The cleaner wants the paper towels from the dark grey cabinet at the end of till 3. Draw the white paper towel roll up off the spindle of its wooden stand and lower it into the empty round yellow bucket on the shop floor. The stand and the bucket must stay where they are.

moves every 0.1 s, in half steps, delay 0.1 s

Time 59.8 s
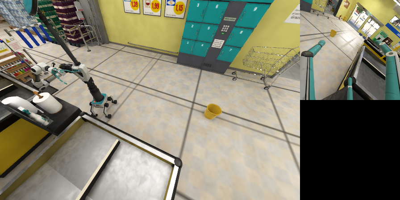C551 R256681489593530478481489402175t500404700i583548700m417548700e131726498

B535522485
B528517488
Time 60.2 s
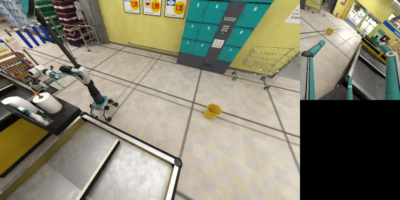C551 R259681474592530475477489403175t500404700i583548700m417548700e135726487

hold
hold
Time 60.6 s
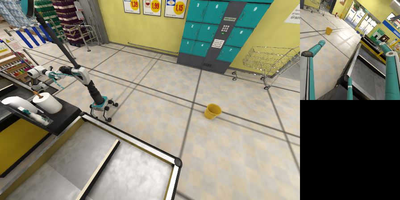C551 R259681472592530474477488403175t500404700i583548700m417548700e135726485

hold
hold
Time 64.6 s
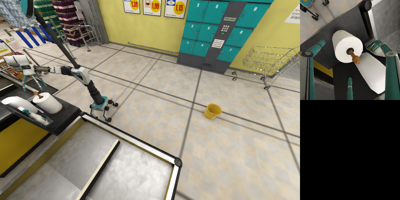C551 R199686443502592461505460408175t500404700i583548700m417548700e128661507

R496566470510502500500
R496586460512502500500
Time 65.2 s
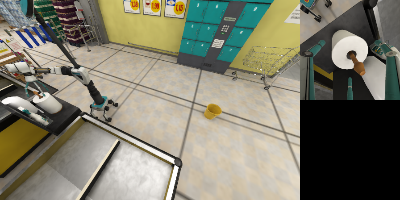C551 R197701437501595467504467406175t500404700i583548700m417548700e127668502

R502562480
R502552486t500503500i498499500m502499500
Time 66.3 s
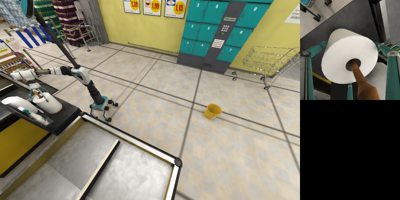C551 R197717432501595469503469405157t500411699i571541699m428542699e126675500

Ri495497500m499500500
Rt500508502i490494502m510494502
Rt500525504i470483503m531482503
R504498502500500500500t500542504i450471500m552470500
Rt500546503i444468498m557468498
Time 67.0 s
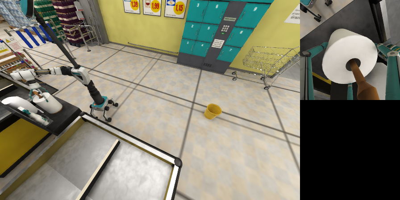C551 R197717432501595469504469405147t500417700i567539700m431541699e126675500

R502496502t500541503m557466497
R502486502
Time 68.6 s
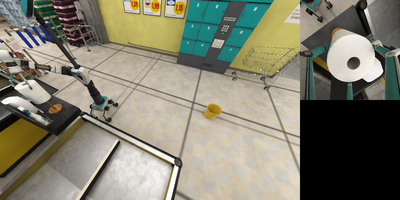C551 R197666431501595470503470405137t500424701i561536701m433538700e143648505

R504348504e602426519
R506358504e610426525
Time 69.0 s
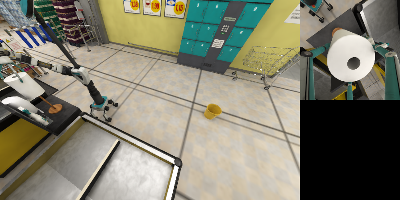C551 R197642431501596470504470405137t500424701i560537701m433538700e163633509

R510410542490502500500e544454552
R512434570484500500500e484468566
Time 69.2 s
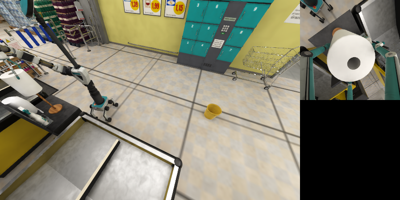C551 R198636433501595469503469405137t500424701i561537701m433538701e167630511

R515460590480500500500
R515478592482500500500
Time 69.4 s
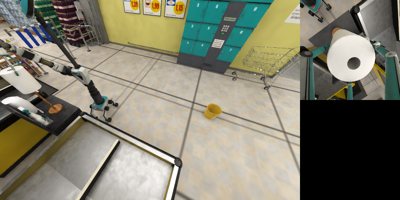C551 R199630439501593464503464407137t500424701i561538701m434538701e166626519

R514490580484500500500t499533502m559471496
R512494554t499533502
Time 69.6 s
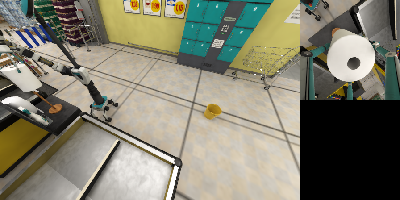C551 R199629446501591460503460409137t500424701i561538701m434538701e160625525

Rt499533502
Rt499532502
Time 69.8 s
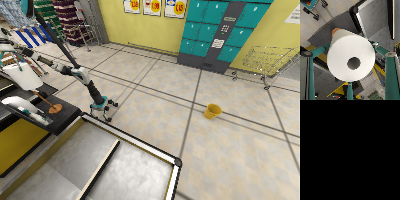C551 R200629448501591458503458409137t500424701i561538701m434538701e158625527

Rt499532502m559472496
Rt499532502
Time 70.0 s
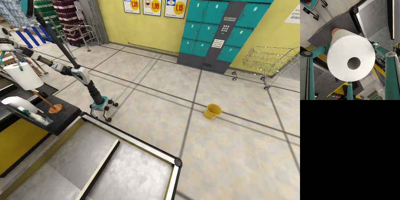C551 R200629449501591458503458409137t500424701i561538701m434538701e158625528

R504496504t498532502m560472495
Rt498532502
Rt498532502
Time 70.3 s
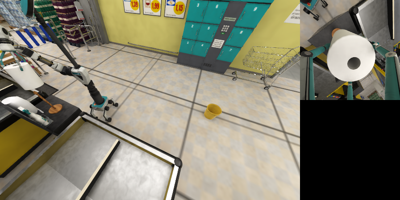C551 R200629449501591458503458409137t500424701i561538701m434538701e158625527

Rt498532502
R506496504t498532502
Rt498532502
Rt498532502m560472495
Rt498532502
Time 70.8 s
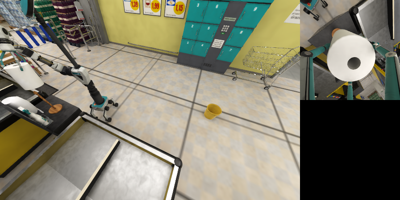C551 R201629449501591458503458409137t500424701i561538701m434538701e158625527

Rt498531502
Rt498531502
Rt498531502i450477496
Rt498531502m561472495 B500501500
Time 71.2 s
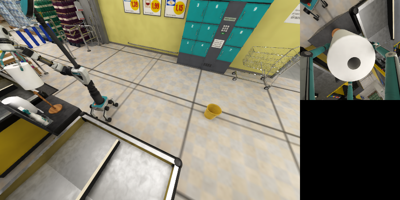C551 R201629449501591458503458409137t500424701i561538701m434539701e158625527

Rt498531502 B500503501
Rt498531502m560472495 B501508502
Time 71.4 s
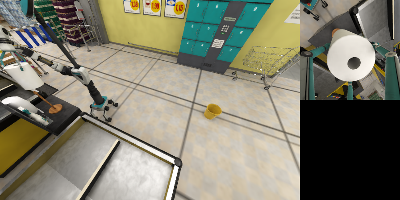C551 R201629449501591458503458409137t500424701i561537701m435539701e159625527

R506496502t498531502i449478496 B501513503
Rt498531502 B501518503
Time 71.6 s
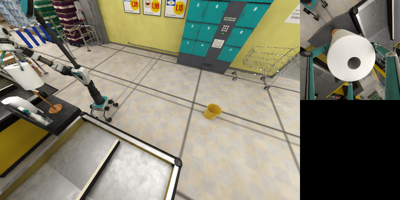C551 R202629448502591458503458409137t500424701i561537701m435539701e159625527

Rt498531502 B501522504
Rt498531502 B502526505
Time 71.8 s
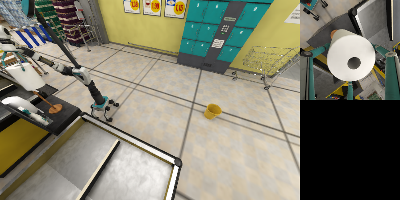C551 R207629447502591458504458409136t500424701i561537701m435539701e164625526

Rt498531502 B502530507
R504496502t498531502 B502534508
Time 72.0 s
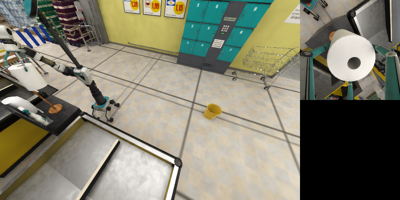C551 R214629446502591458505458409137t500424701i561537701m435539701e169625524

Rt498531502 B502539508
Rt498530502 B503543509
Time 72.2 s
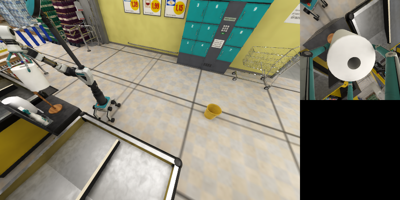C551 R224629443502591458506458409136t500424701i561537701m435539701e180625520

Rt498530502 B503547510
Rt498530502i449479496 B503550511
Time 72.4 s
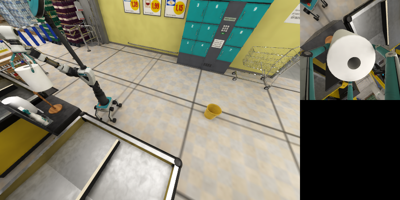C551 R235629441503591458507458410137t500424701i561537701m435539701e190625517

Rt498530502 B503554511
Rt498530502m560473495 B503557512
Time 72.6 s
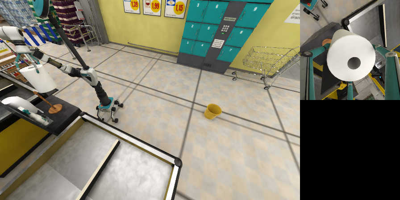C551 R245629439503591458508458410137t500424701i561537701m435539701e196625516

Rt498530502 B503560513
Rt498530502 B504563514
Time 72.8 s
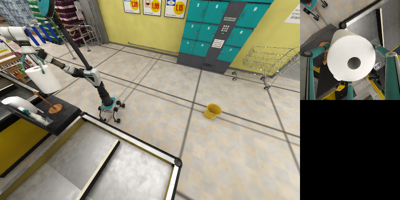C551 R258629437504591458510458410137t500424701i561538701m435539701e208625513

Rt498530502m560472495 B504566514
Rt498530502 B504569514
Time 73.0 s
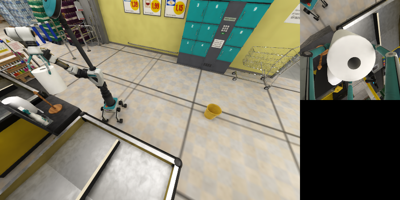C551 R274629434505591458512458410137t500424701i562538701m435539701e221625509

Rt498530502 B504571515
Rt498530502 B504573516
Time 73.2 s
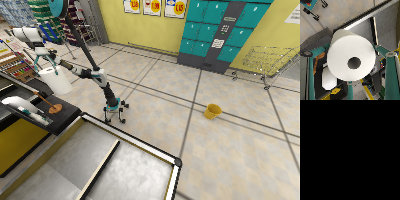C551 R290629432506591458514458410137t500424701i562538701m435539701e236625506

Rt498530502m560473495 B504575516
Rt498530502 B504577516
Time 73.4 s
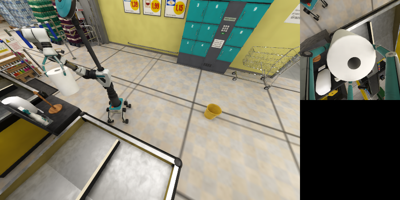C551 R308629429507591459516458411137t500424701i562538701m435539701e252625502

Rt498530502 B504578516
Rt498530502m560472495 B504579517
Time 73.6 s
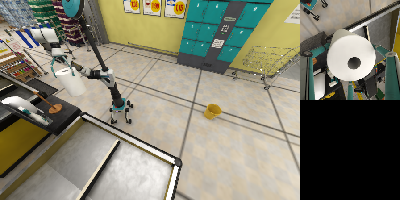C551 R331629427508591459518458411137t500424701i562538701m436539701e277625498

Rt498530502 B504580517
Rt498530502 B504581517
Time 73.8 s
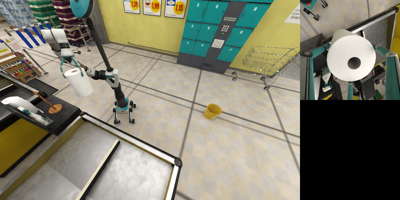C551 R351629426509591459520458412137t500424701i562538701m436539701e295625495

Rt498530502m559473495 B504581517
Rt498530502 B505581517
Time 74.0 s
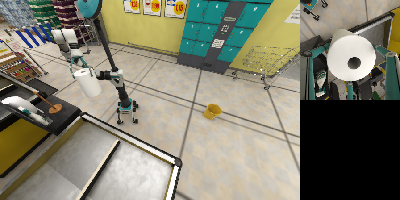C551 R371629425510591459522458412137t500424701i562538701m436539701e313625493

Rt498529502 B505580517
Rt498529502m560472495 B504580517
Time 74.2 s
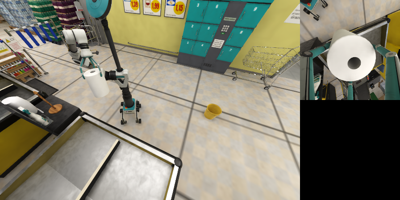C551 R385629425511591459524458413137t500424701i562538701m436539701e322625492

Rt498529502 B504579517
Rt498529502 B504579517
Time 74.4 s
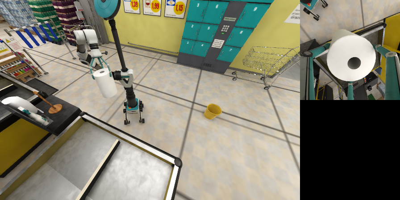C551 R405629425512591460526458413137t500423701i562538701m436539701e339625491

Rt498529502m559473495 B504577517
Rt498529502 B504576516
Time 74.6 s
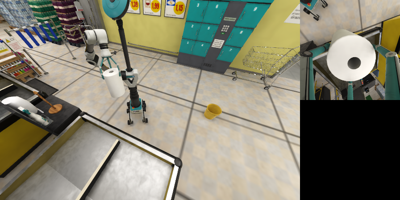C551 R428629426513591460529458414137t500423701i562538701m436539701e365625489

Rt498529502 B504574516
Rt498529502m560472495 B504572515
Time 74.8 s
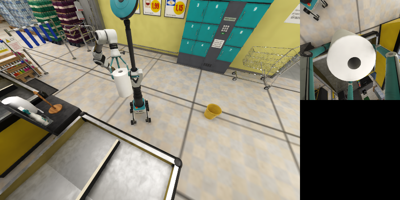C551 R446629427514591460531458415137t500423701i562538701m436539701e382625489

Rt498529502 B504569515
Rt498529502i449479497 B504567514
